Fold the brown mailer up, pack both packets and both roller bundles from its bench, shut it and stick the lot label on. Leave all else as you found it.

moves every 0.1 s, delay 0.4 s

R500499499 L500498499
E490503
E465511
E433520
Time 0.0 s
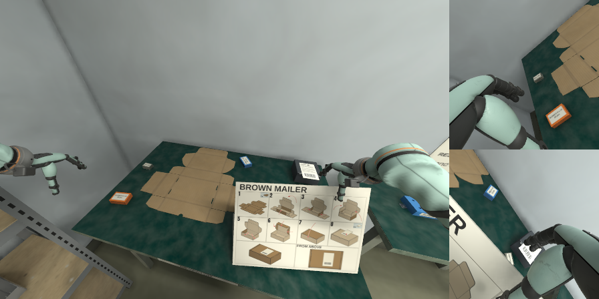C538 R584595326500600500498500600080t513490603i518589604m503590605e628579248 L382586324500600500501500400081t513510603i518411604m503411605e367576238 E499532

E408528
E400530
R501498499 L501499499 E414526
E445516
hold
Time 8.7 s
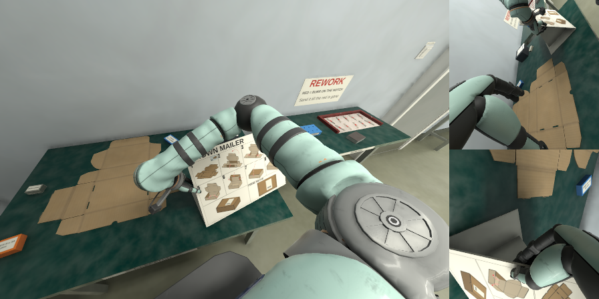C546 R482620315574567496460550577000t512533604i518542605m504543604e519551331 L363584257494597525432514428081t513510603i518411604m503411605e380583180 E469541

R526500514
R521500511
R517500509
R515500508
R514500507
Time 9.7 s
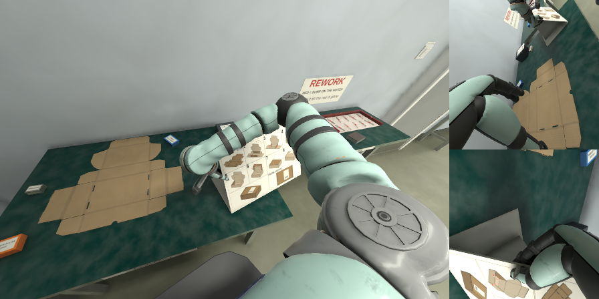C546 R506620328575566496460550577000t512533604i518542605m504543604e547551337 L363584257494597525432514428081t513510603i518411604m503411605e380583180 E469541

R508501504
hold
R502500500
hold
R503500501
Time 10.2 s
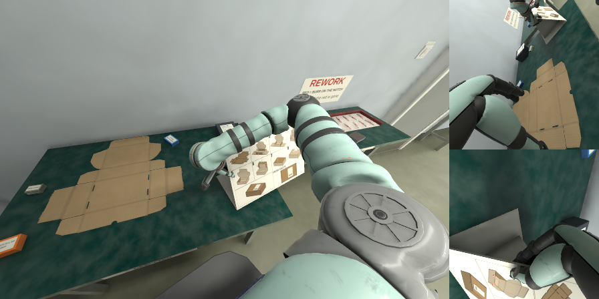C546 R511620331575566496460550577000t513532604i518542605m504543604e555551336 L363584257494597525432514428081t513510603i518411604m503411605e380583180 E469541

R508500505500501500500
R515500509500503500500
R520500512500504500500
R524500514500503500500
R527500516500503501500
R529500517500504500500
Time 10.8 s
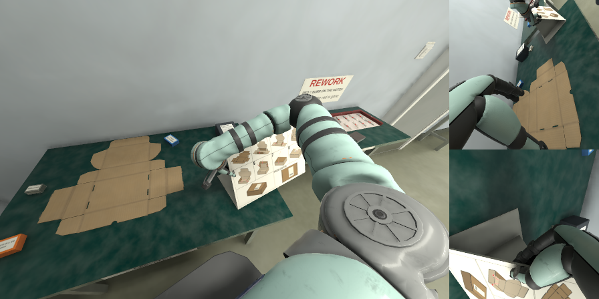C546 R513620332575566495461550577000t513532604i518542605m504543604e556551336 L363584257494597525432514428081t513510603i518411604m503411605e380583180 E469541

R530500518500504500500
R531500518500503500500
R531500517500503500500
R531499516500503500500
R531499516
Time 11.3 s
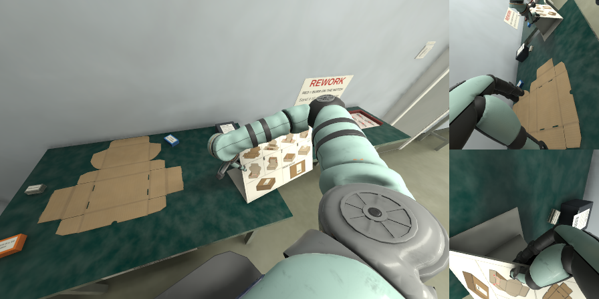C546 R525620340574566490466550580000t513532604i518542605m504543604e569550333 L363584257494597525432514428081t513510603i518411604m503411605e380583180 E469541

R531500515501501500500
R531499514501501500500
R531499514
R529499513
R526499511
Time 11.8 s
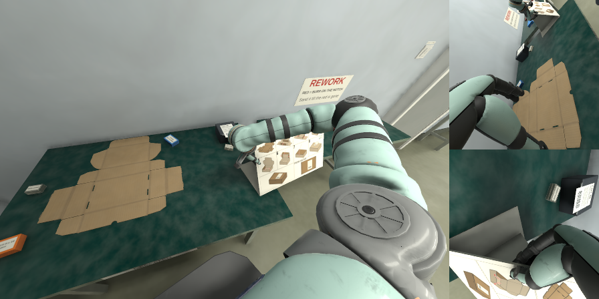C546 R541620349573566486470550581000t513532604i518542605m504543604e583547327 L363584257494597525432514428081t513510603i518411604m503411605e380583180 E469541

R521499509
R516499506500499500500
R509499503
hold
hold
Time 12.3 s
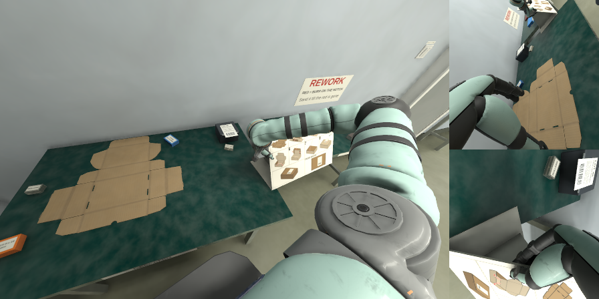C546 R556620357573567486470550582000t513532604i518542605m504543604e593544321 L363584257494597525432514428081t513510603i518411604m503411605e380583180 E469541

R501499499
Rt504520492i499488495m499495498
Rt501507498i499496499m500498500
Rt500499500i501500500m501500500
Rt501499500i503501500m501501500
Rt501499499i501502499m500502499
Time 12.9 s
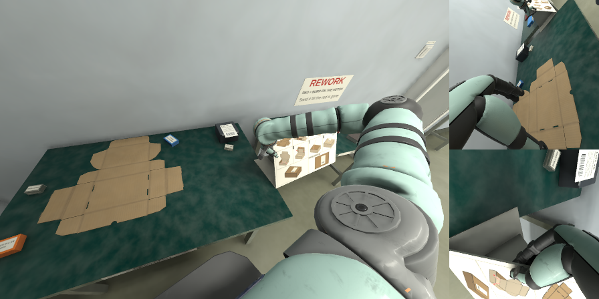C546 R560620358573567487470550581000t513532604i518542605m504543604e595542319 L363584257494597525432514428081t513510603i518411604m503411605e380583180 E469541

Rt501499499i501503499m500503499
Rt500495500i501509500m500507500
Rt500489500i500514500m500512500
Rt500485501i500517501m499516501
Rt500483501i500517501m499517501
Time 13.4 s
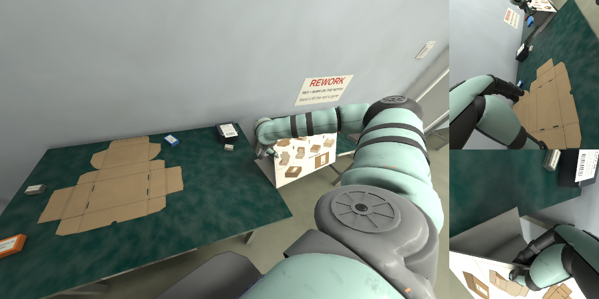C546 R560620358573567487470550581002t512530604i517544605m504545605e595542319 L363584257494597525432514428081t513510603i518411604m503411605e380583180 E469541

Rt500489500
Rm500507500
Rm500503500
hold
hold
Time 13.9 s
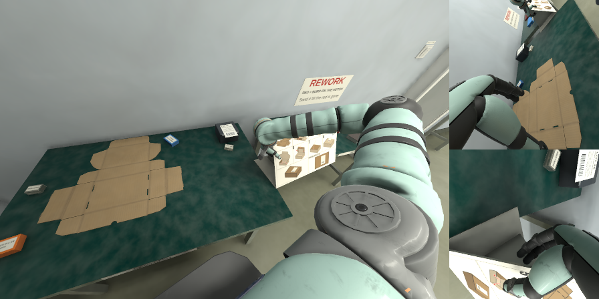C546 R560620358573567487470550581038t513513605i518564606m504564605e595542319 L363584257494597525432514428081t513510603i518411604m503411605e380583180 E469541

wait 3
R499497500
R493492501
R487487501
R484484502
R484483503
R484484502
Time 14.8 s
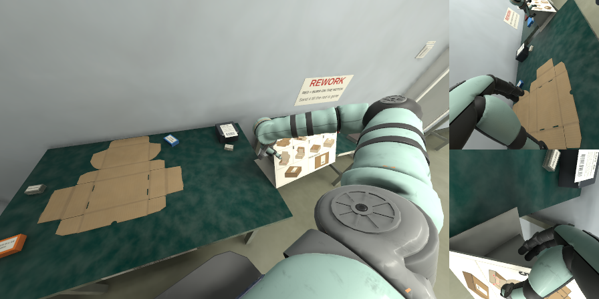C546 R559619359573566487470550581045t512510604i518568606m504568605e595542319 L363584257494597525432514428081t513510603i518411604m503411605e380583180 E469541

R485485501
R491490501
hold
hold
hold
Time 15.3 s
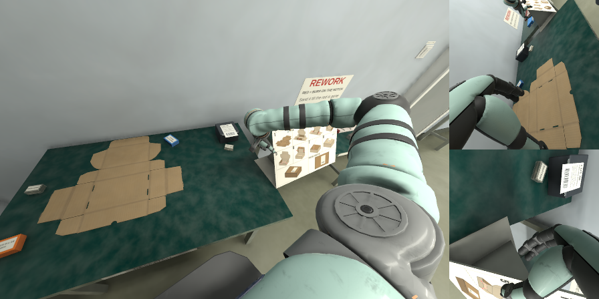C546 R550611360573567487470550581045t512510604i518568606m504568605e590542323 L363584257494597525432514428081t513510603i518411604m503411605e380583180 E469541

E508502
E532508
E564515
E591522
E601524
E590521
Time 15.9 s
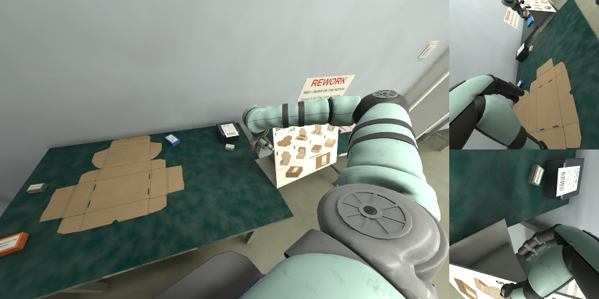C547 R551610360573567485471550582045t512510604i518568606m504568605e591541321 L363583259495597525431514429081t513510603i518411604m503411605e379583182 E470541

E562514
hold
hold
hold
hold
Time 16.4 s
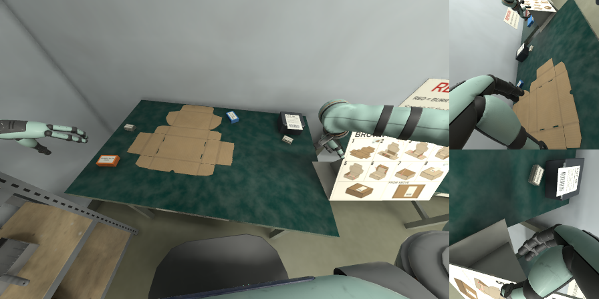C554 R605607324559567455510550586045t512510604i518568606m504568605e623539273 L392581317506597525407514467081t513510603i518411604m503411605e372580241 E496548

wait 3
Lm500503500
Li498500500m500520498
Li496500500m500543483
Li496500500m501547463
Li497500500m502530463
Lm502512476
